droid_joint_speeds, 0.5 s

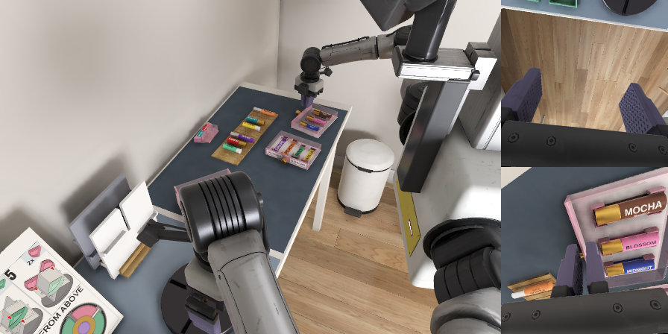R joints 89 100 -107 95 88 -72 -63, 311 -665 60, 0 0 -100, -86 52 0, 9. L joints 121 63 -94 119 -66 103 40, 402 299 364, 2 0 -100, -32 -95 0, 94. Torso joints 366. Base. Camera 322 538 834, 13 -72 -68, -99 -16 -1

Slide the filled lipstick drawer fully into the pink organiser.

[-0.01, -0.02, 0.00, -0.06, 0.02, 0.01, -0.18, 0.90, 0.00, 0.00, 0.00, 0.00, 0.00, 0.00, 0.00, 0.00, 0.000, 0.000, 0.000, 0.000]
